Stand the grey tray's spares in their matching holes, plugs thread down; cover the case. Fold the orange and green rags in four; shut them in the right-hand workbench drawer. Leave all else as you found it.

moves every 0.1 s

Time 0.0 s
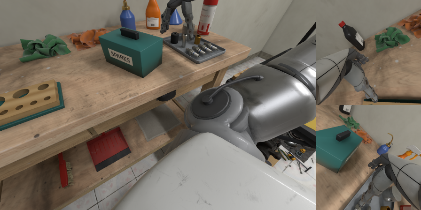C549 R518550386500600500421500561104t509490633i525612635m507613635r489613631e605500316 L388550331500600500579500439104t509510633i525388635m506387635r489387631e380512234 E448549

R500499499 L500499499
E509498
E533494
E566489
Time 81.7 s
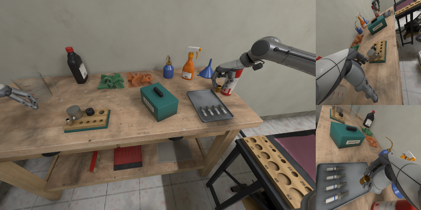C542 R580593393500600500417500555018t516532634i526567636m507565635r489545561e640548302 L367589336500600500427500431104t509510633i525388635m506387635r489387631e346549234 E492542

R486454496500501500500t501519494r499502499e494483507
R474460495500503500500t501519494e492487510
R462473493500504500500t501518494e490495514
R455485492500504500500t501518494i498488496e488498517
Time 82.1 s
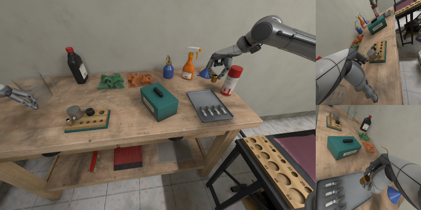C542 R567578391501600500419500559017t516532634i526567635m506565634r488547560e637542305 L367589336500600500427500431104t509510633i525388635m506387635r489387631e346549235 E492542

R452494491500505500500t501518494e487501518
R451498491500505501500t501518494e486503519
R451499490500505501500t501518494
R451499490500505500500t501518494
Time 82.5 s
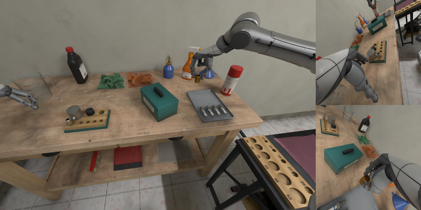C542 R548577388500600500424500564017t516532634i526567635m506565634r488547560e631542313 L367589336500600500427500431104t509510633i525388635m506387635r489387631e346549234 E492542

R451500490500505500500t501518494
R451499491501504501500t501518495
R452499491501504501500t501518495
R452499491500505501500t501518495
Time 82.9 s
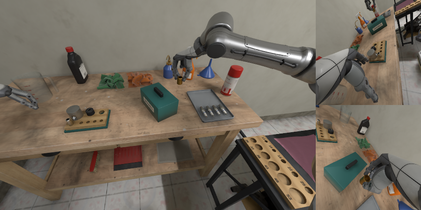C542 R524578384500600500429500570017t516532634i526567635m506565634r488547560e621545324 L367589336500600500427500431104t509510633i525388635m506387635r489387631e346549234 E492542

R452499490500505500500t501518494
R452499490500505500500t501518494m500494498e465500525
R452499491500505500500t501518494
R452499491501505501500t500518495
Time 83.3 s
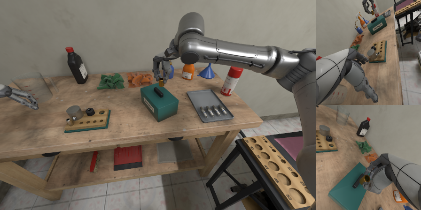C542 R505578380501600500434501575017t516532634i526567635m506565635r488547560e605545334 L367589336500600500427500431104t509510633i525388635m506387635r489387631e346549234 E492542

R452500490501505501500t500518494
R452499490500504500500t500518494
R452499491500504500500t500518494
R452499491501505501500t500518494
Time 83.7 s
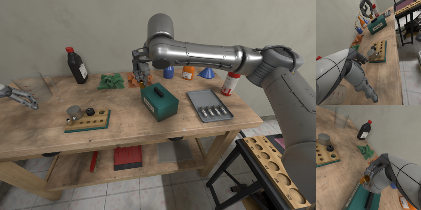C542 R481578376501600500440501580017t516532634i526567635m506565635r488547560e586545343 L367589336500600500427500431104t509510633i525388635m506387635r489387631e347549234 E492542

R452499491501505501500t500518494e451495511
R452499490500505500500t500518495
R452498490500505500500t500518495
R453499490501505501500t500518495
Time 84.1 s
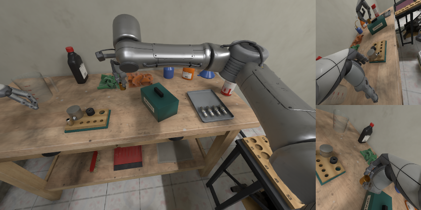C542 R459578372501600499447501585017t516532634i526567635m506565635r488547560e564543346 L368589336500600500427500431104t509510633i525388635m506387635r489387631e347549234 E492542

R453499491501505501500t500518494
R453501491501505501500t500518494
R454507491501504501500t500518494
R458516491501504500500t500518495e455507493
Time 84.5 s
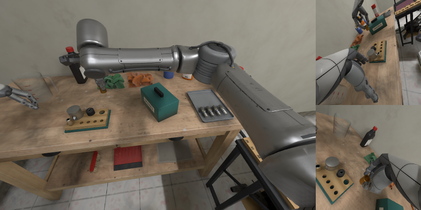C542 R441579369500600500452500588017t516532634i526567635m506565635r488547560e543543345 L368589336500600500427500431104t509510633i525388635m506387635r489387631e347549234 E492542

R469529493500503500500t500518495e467514494
R480539496500502501500t500518495e479522496
R492541499t500518494
R499537499t500518494
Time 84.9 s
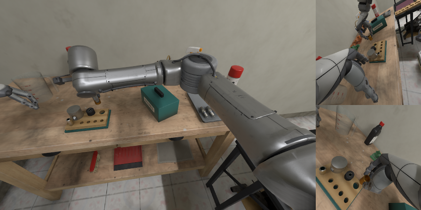C542 R431595367501600500455501589017t516532634i526567635m506565635r488547560e533551343 L368589336500600500427500431104t509510633i525388635m506387635r489387631e347549234 E492542

R502532499t500518494
R502526499t500518494
R502519499t500518495i497487496
R502513499t500518495
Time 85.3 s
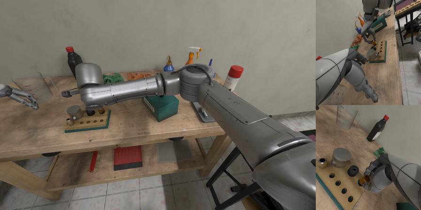C542 R431608367500600500455500589017t516532634i526567636m506565635r488547560e533559343 L368589336500600500427500431104t509510633i525388635m506387635r489387631e347549234 E492542

R501505499t500518494
Rt500518494
R502499499t500518494
Rt500518494
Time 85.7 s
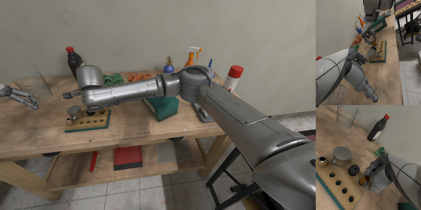C542 R431609367500600500455500589017t516532634i526567636m506565635r488547560e533560343 L368589336500600500427500431104t509510633i525388635m506387635r489387631e347549234 E492542

Rt499518494
Rt499518494
Rt499518494
Rt499518494
R502498499t499518494
Rt499518495
Rt499518495m500495498
Rt499518495
